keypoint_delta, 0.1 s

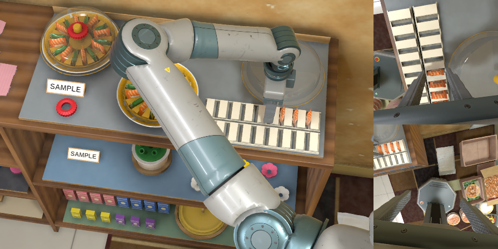R 427 1068 575, 0 100 0, 88 0 -47, 128. L 198 1342 842, 0 100 0, 16 0 99, 53. Base. Camera 2213, -1 86 51, 100 1 0

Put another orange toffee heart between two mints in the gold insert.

R500500500 L501500500498501500499501500 B500500500
